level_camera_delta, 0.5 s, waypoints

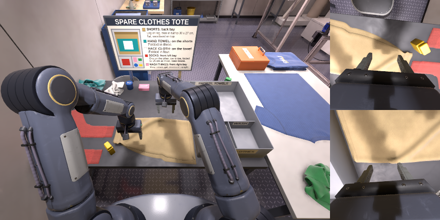R 6 646 558, 1 100 0, -100 1 -1, 72. L -167 663 393, 0 100 0, -100 0 0, 74. Base. Head 0 49. Camera 784, 0 75 66, 100 0 0

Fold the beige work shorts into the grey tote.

R437569515500500501504 L584552487500500500501 B500500500 E500499
